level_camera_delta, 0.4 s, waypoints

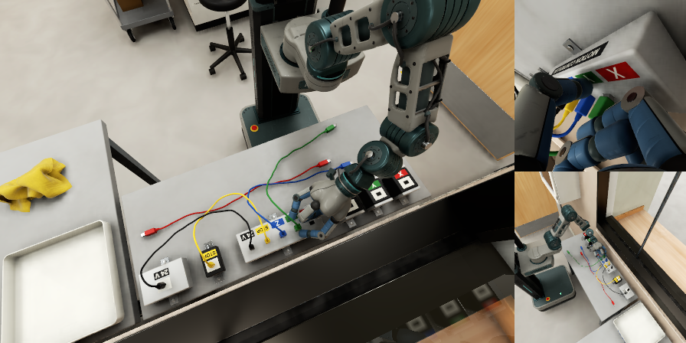R 89 655 115, -60 69 -40, 47 -9 -88, 30, tips 0 -25 159, -17 0 122, 0 25 158, 23 0 93. Base. Camera 717, -4 92 38, 100 4 0

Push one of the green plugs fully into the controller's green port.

R499503499500500500507t500492497i493500485m500500499r501500505 B500500500
